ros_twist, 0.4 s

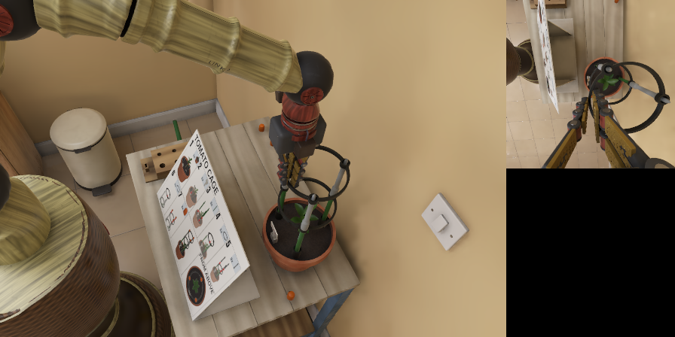R 517 -358 1121, 1 0 -100, 91 -41 1, 7. Base. Camera 104 -633 1838, 42 39 -82, 72 -70 4

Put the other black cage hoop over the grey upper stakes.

twist: {linear: {x: -0.002, y: -0.001, z: -0.002}, angular: {x: 0.00, y: 0.00, z: 0.00}}
gripper: {position: 0.048}
cmd_vel: {linear: {x: 0.000, y: 0.000}, angular: {z: 0.000}}
